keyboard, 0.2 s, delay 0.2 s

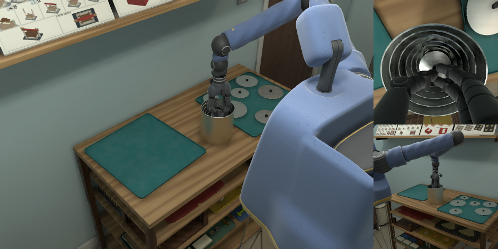R 147 1099 1450, 3 100 -8, 94 0 34, 0, tips 0 -7 175, 15 9 178, -15 5 176. Base. Camera 2081, 0 63 78, 100 1 0

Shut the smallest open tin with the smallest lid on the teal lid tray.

> f4
